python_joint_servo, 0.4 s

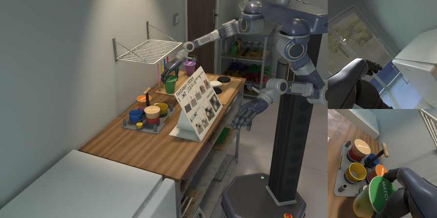R joints 83 71 -105 83 93 -28 -40, 520 -394 183, 21 -5 -98, 87 47 17, 86, tips 15 -6 125, 24 98 125, 6 93 126, -10 42 56, -22 42 51. L joints -8 -32 36 136 3 -43 17, 360 388 287, 43 25 -87, -75 -43 -50, 96, tips 15 12 123, 21 -106 124, 4 -106 125, -13 -107 122, -28 -104 102. Torso joints 724. Base. Camera 828 1459 1009, -12 -87 -48, -99 16 -5
right.servo_j([1.444, 1.232, -1.838, 1.446, 1.627, -0.497, -0.697])
right.gripper.move(0.086)
right.move_thumb(0.015, -0.006, 0.125)
right.move_index(0.024, 0.098, 0.125)
right.move_middle(0.006, 0.093, 0.126)
right.move_ring(-0.010, 0.042, 0.056)
right.move_little(-0.022, 0.042, 0.051)
left.servo_j([-0.143, -0.553, 0.635, 2.367, 0.045, -0.748, 0.297])
left.gripper.move(0.096)
left.move_thumb(0.015, 0.012, 0.123)
left.move_index(0.021, -0.106, 0.124)
left.move_middle(0.004, -0.106, 0.125)
left.move_ring(-0.013, -0.107, 0.122)
left.move_little(-0.028, -0.104, 0.102)
torso.move(0.724)
base.move(0.000, 0.000, 0.000)

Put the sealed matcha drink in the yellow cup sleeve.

right.servo_j([1.163, 1.206, -1.831, 1.333, 1.521, -0.435, -0.541])
right.gripper.move(0.072)
right.move_thumb(0.015, 0.020, 0.128)
right.move_index(0.022, 0.078, 0.127)
right.move_middle(0.006, 0.079, 0.125)
right.move_ring(-0.011, 0.042, 0.056)
right.move_little(-0.021, 0.041, 0.052)
left.servo_j([-0.140, -0.559, 0.632, 2.365, 0.045, -0.739, 0.299])
torso.move(0.726)
